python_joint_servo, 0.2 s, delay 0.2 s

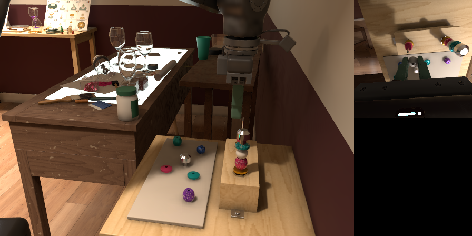R joints -33 42 66 0 73 46, 581 257 950, -1 -1 -100, -23 -97 1, 20. Torso joints 398. Camera 434 -389 1204, 3 92 -38, 100 -3 0
arm.servo_j([-0.571, 0.731, 1.149, -0.001, 1.269, 0.799])
arm.gripper.move(0.020)
torso.move(0.398)

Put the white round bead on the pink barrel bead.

arm.servo_j([-0.566, 0.765, 1.092, -0.001, 1.281, 0.795])
arm.gripper.move(0.010)
